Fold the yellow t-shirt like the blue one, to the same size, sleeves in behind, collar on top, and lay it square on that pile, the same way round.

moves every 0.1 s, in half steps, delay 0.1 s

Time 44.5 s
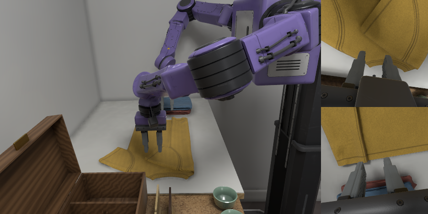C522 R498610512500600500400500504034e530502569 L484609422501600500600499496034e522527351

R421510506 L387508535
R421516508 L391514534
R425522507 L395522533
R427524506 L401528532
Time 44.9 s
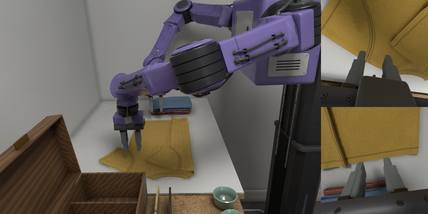C522 R483612513500600500400500504034e525505564 L464611428501600500600499496034e513529366

R431528505 L407530530
R436528506 L412532527
R439528505 L420532525
R448526505 L433530521
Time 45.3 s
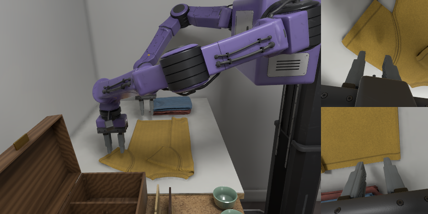C522 R474616513500600500400500504034e522508560 L451616432501600500600499496034e510532377

R466518505 L456520513
hold
hold
L498500500
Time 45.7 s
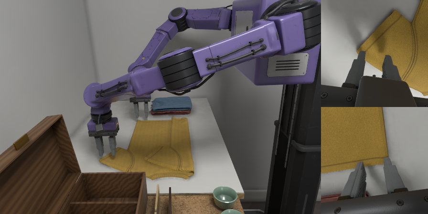C522 R468619514500600500400500504034e519512557 L444619434501600500600499496034e508535388

hold
hold
hold
hold
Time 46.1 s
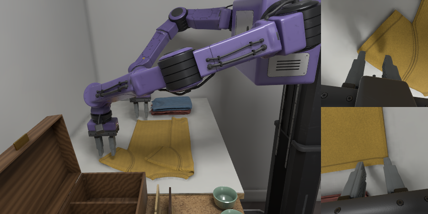C522 R469619514500600500400500504034e519512557 L444619434500600500600500496034e508535388

R501508496 L500508500
R500516494 L498516499
R500526492 L496526501
R500530494 L496530501
R501530496 L498532500
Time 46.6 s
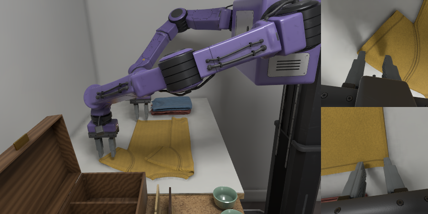C522 R469621513500600500400500504034e519514555 L444621434500600500600500496034e509537390

R501528498 L500528500
R502520500
L502510500
hold
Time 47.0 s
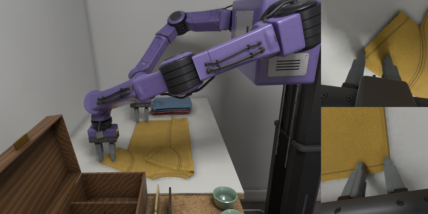C522 R469625513500600500400500504034e518516555 L443625434500600500600500496034e509539392

hold
hold
R500504500500500498493 L500504500498500500493
hold
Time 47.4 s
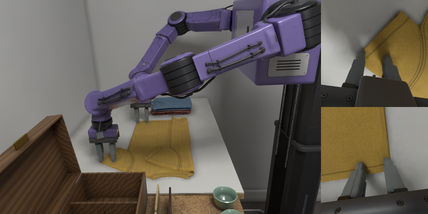C522 R469625513500600500400500504029e518516554 L444625434500600500600500496027e509539392

R500504500500500500493 L500504500500500500493
hold
R500504500500500500493 L500504500500500498493
hold
